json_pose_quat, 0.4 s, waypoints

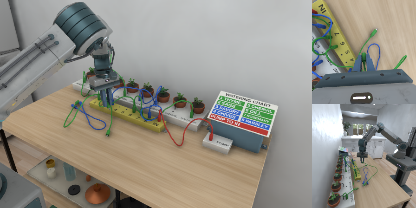R 602 20 98, -3 -9 -100, -94 33 0, 12. Base. Camera -76 -588 625, 75 42 -51, 51 -86 4
{"arm": {"position": [0.602, 0.020, 0.098], "rotation": [0.036, 0.578, -0.815, 0.028], "gripper": 0.012}, "base": [0.000, 0.000, 0.000]}

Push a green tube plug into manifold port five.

{"arm": {"position": [0.608, 0.012, 0.109], "rotation": [-0.068, 0.373, -0.925, -0.028], "gripper": 0.000}}
